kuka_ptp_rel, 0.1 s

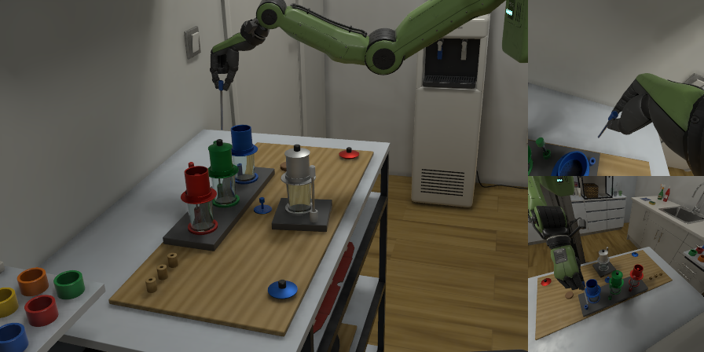R joints 48 13 69 -74 29, 736 -291 271, 20 12 -97, 85 -52 11, 1, tips 15 36 125, 16 59 126, 6 44 68, -10 41 61. Torso joints 845. Base. Camera 602 1210 709, 3 -91 -42, -100 0 -6

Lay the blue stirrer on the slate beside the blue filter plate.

PTP_REL {A1 -0.38, A2 0.21, A3 0.40, A4 -1.37, A5 1.27}
GRIP(0.0)
